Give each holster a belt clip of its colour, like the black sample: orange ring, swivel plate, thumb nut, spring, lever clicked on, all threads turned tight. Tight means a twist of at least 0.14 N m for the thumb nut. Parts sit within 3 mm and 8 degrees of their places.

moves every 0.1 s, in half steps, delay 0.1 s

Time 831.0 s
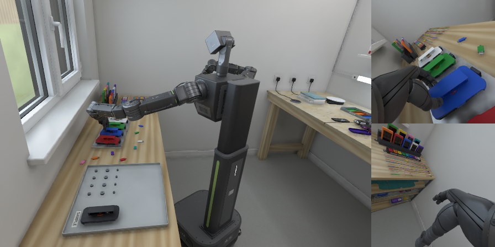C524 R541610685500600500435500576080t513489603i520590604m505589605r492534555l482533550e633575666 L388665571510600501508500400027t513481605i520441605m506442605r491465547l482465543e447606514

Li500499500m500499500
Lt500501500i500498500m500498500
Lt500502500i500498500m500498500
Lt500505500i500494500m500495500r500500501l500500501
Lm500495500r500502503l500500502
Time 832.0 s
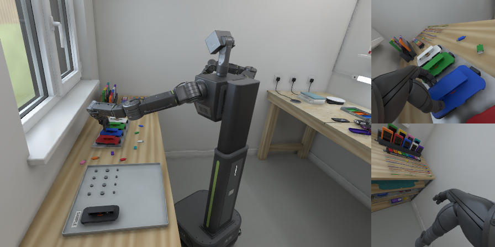C524 R541610685500600500435500576080t513489603i520590604m505589605r492534555l482533550e633575666 L388665571510599499508498400041t513487605i520434605m506434605r491466552l482466548e446606515

Lr500500502l500500501
Lr500500502l500500501
Ll500500501
hold
L503496500501500507500r500500501
L504488499501500517500
L506482498503500521500
L506474498
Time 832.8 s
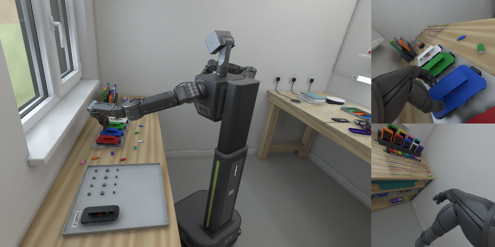C524 R541610685500600500435500576080t513489603i520590604m505589605r492534555l482533550e633575666 L387665571507600499508498400041t513488605i520434605m506434605r491466555l482467550e447605513

L507474499t500494500i500506500m500506500
L508478501t500489500i500511500m500511500
L511484501t500488500i500513500m500512500
L516488500t500488500i500512500m500512500
L520492499t500497499i499503499m499502499
